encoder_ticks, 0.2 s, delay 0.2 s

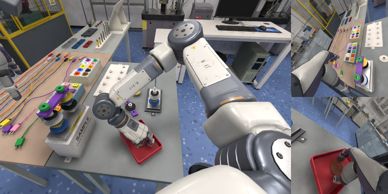R joints 101 30 -123 114 -67 90 37, 353 -187 19, -2 -1 -100, -79 -61 2, 57, tips 15 10 125, 24 82 125, 7 82 125, -10 43 56, -22 42 51. L joints 105 29 -72 106 73 -101 73, 524 63 328, 0 0 -100, -100 0 0, 96, tips 15 12 123, 21 -106 124, 4 -106 125, -13 -107 122, -28 -104 102. Torso joints 603. Base. Head -36 45. Camera 116 -48 538, 58 -42 -70, -58 -81 0
3195,2392,644,3343,1284,3076,2469,57,15,10,125,24,82,125,7,82,125,-10,43,56,-22,42,51,3245,2378,1225,3257,2882,894,2875,96,15,12,123,21,-106,124,4,-106,125,-13,-107,122,-28,-104,102,603,0,0,2048,1643,2555

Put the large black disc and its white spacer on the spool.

3231,2406,665,3361,1318,3106,2472,57,15,10,125,24,82,125,7,83,125,-10,41,60,-22,41,54,3245,2378,1226,3257,2882,894,2875,96,15,12,123,21,-106,124,4,-106,125,-13,-107,122,-28,-104,102,603,0,0,2048,1643,2555
